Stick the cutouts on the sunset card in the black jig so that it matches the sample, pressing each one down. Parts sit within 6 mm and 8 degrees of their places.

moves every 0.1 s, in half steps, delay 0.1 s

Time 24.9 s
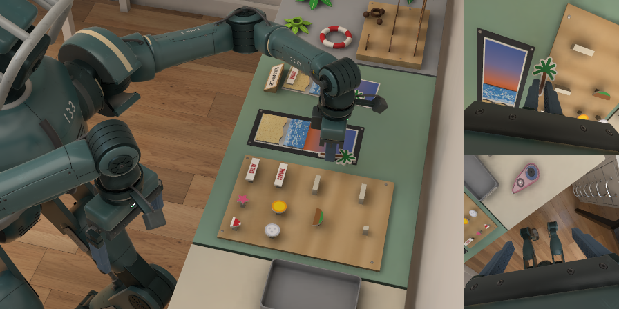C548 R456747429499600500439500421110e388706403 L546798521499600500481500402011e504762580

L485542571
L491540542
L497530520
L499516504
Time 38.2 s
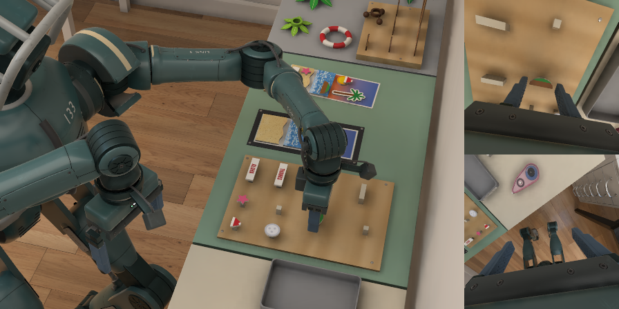C548 R456747429499600500439500421110e388706403 L537803483499600500472500404053e512764552

hold
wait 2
L500496500
L500490503
L498484521
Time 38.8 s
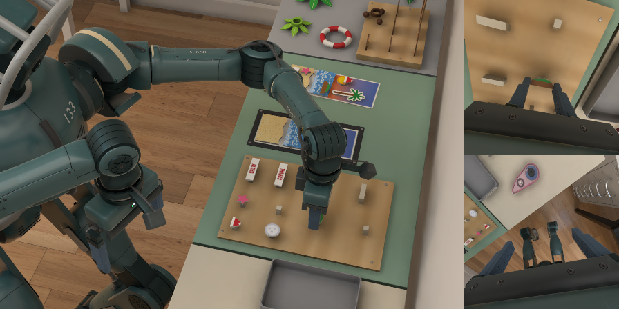C548 R456747429499600500439500421110e388706403 L537802483499600500472500404043e512764552

L497482542
L496480571
L493480593
L492484606
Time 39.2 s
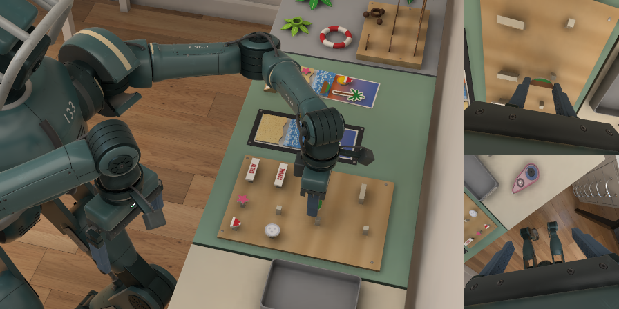C548 R456747429499600500439500421110e388706403 L536799489500600500472500404043e511763560

L490490610
L492498612
L492504612
L492514612
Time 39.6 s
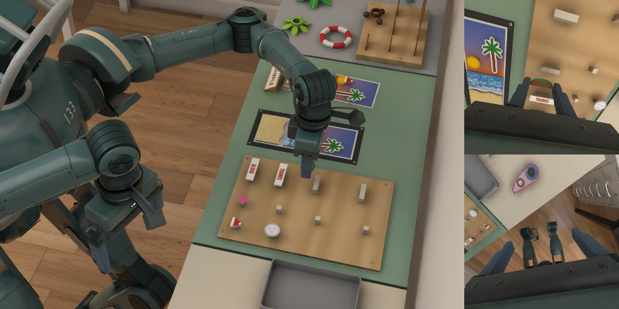C548 R456747429499600500439500421110e388706403 L534797514500600500472500404043e504762580

L490524607
L492534592500498500500
L494536571
L497530540
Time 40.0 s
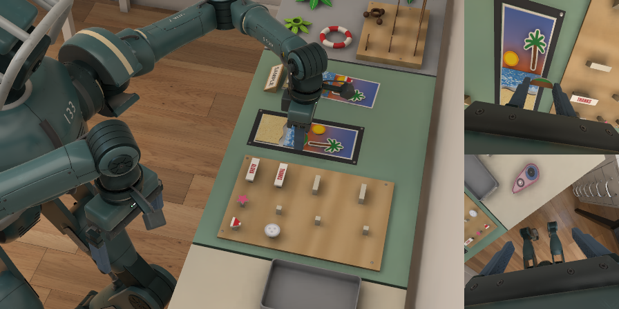C548 R456747429499600500439500421110e388706403 L533801535500600500473500404043e492760598

L500522517
hold
L500504500
hold
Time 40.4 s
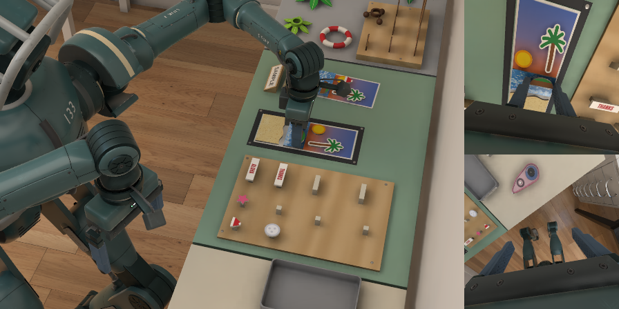C548 R456747429499600500439500421110e388706403 L532806541499600500473500404043e489759601

hold
L500504500
L500508500500502500500
L500508500
L499504499500500500510
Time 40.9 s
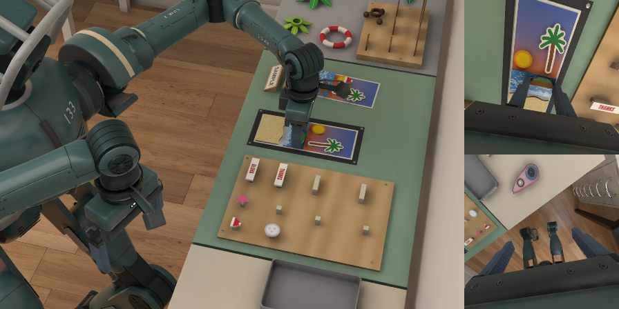C548 R456747429499600500439500421110e388706403 L532807541499600500473500404043e489759601

L499502499500500500506
hold
hold
hold
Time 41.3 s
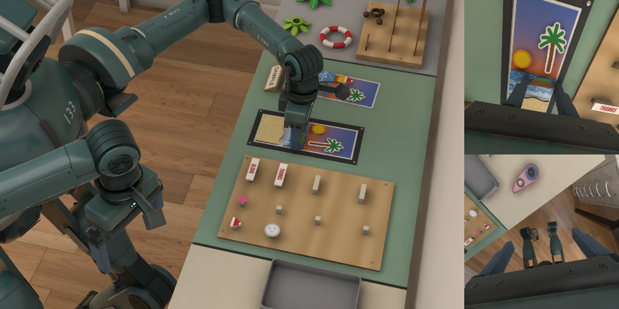C548 R456747429499600500439500421110e388706403 L532808541499600500472500404049e489759601

L503492500
L504486499500500500469
hold
hold
hold
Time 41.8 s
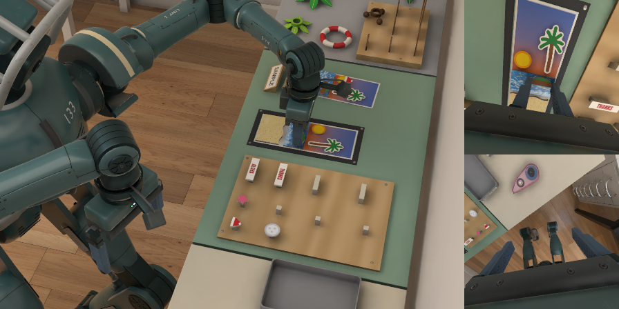C548 R456747429499600500439500421110e388706403 L532806540499600500472500404031e489759601

L500500500
hold
hold
L500506500
L500510500
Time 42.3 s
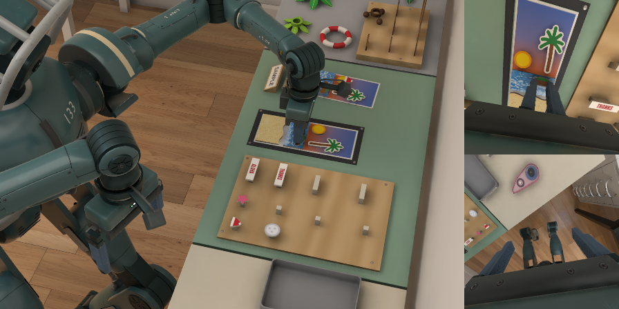C548 R456747429499600500439500421110e388706403 L532806540499600500472500404018e489759601

L500514500
L500512500
L500514500
hold
